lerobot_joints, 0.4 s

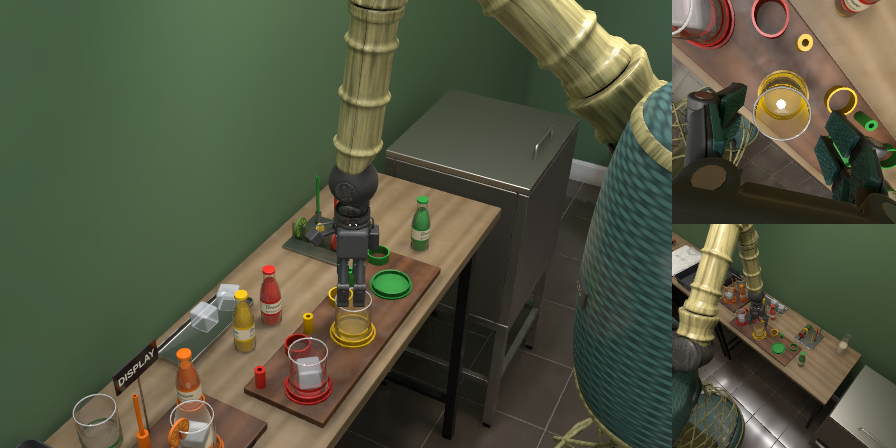R joints 135 5 -5 129 8 -5 -21, 545 -281 979, 1 0 -100, 9 -100 0, 84. Torso joints 793. Base. Camera 463 911 1946, 8 -82 -57, -100 -9 0
{"j1.pos": 135.4, "j2.pos": 4.7, "j3.pos": -5.4, "j4.pos": 129.5, "j5.pos": 8.4, "j6.pos": -5.2, "j7.pos": -20.6, "grip.pos": 75, "t1.pos": 793.0, "forward.pos": 0.0, "left.pos": 0.0, "turn_left.pos": 0.0}

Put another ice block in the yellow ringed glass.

{"j1.pos": 137.0, "j2.pos": 0.9, "j3.pos": -7.2, "j4.pos": 120.6, "j5.pos": 15.4, "j6.pos": -17.0, "j7.pos": -17.4, "grip.pos": 48, "t1.pos": 792.2, "forward.pos": 0.0, "left.pos": 0.0, "turn_left.pos": 0.0}
